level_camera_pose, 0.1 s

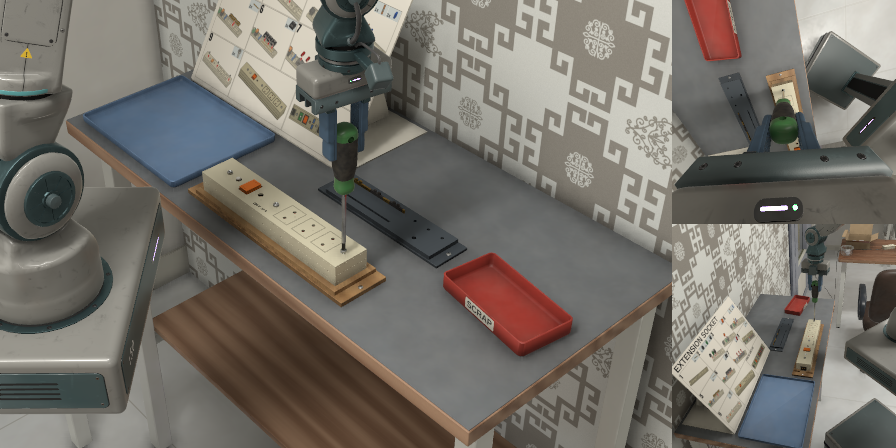R -1 726 1130, -2 100 1, -85 -1 -53, 31. Base. Camera 951, -1 60 80, 100 1 0
R500682533498600501415499447031 B500500500

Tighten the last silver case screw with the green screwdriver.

R500683533499600501400499497022
